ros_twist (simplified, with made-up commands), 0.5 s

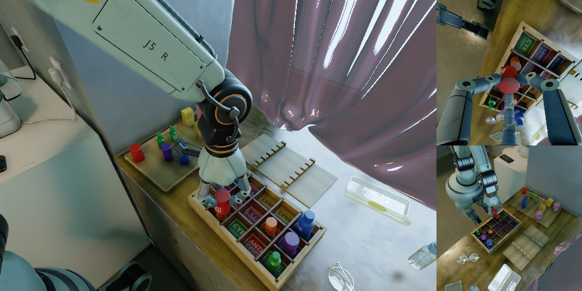R 338 -141 134, 0 1 -100, 99 -17 0, 32, tips 0 -25 146, 21 12 146, -21 11 146. Base. Camera 102 -340 573, 55 48 -68, 64 -77 -3

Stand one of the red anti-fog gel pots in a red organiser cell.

twist: {linear: {x: -0.005, y: -0.170, z: -0.040}, angular: {x: 0.00, y: 0.00, z: 0.00}}
gripper: {position: 0.018}
thumb: {thumb_x: 0.000, thumb_y: 0.000, thumb_z: 0.000}
index: {index_x: 0.000, index_y: 0.000, index_z: 0.000}
middle: {middle_x: 0.000, middle_y: 0.000, middle_z: 0.000}
cmd_vel: {linear: {x: 0.000, y: 0.000}, angular: {z: 0.000}}
